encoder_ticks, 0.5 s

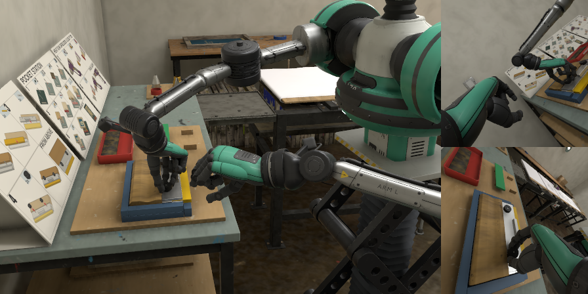R joints 86 -2 -99 37 84 -115 166, 532 -94 68, 1 0 -100, -61 -79 -1, 20, tips 13 30 124, 24 62 125, 7 68 126, -10 43 56, -22 42 51. L joints 10 64 -20 129 38 -22 25, 484 144 173, 52 -36 -77, -64 43 -64, 13, tips 15 -27 125, 15 -67 125, 7 -43 74, -10 -41 65, -21 -39 59. Torso joints 323. Base. Camera 624 833 559, -22 -89 -40, -97 25 -1
3027,2029,919,2474,3004,743,3939,20,13,30,124,24,62,125,7,68,126,-10,43,56,-22,42,51,2157,2777,1818,3518,2476,1794,2334,13,15,-27,125,15,-67,125,7,-43,74,-10,-41,65,-21,-39,59,323,0,0,2048

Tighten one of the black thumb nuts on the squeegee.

3027,2028,922,2475,3007,742,3943,38,14,21,124,23,74,125,7,75,125,-10,41,60,-21,41,54,2156,2778,1819,3519,2476,1794,2335,13,15,-27,124,15,-67,125,6,-43,74,-10,-41,65,-21,-39,59,323,0,0,2048
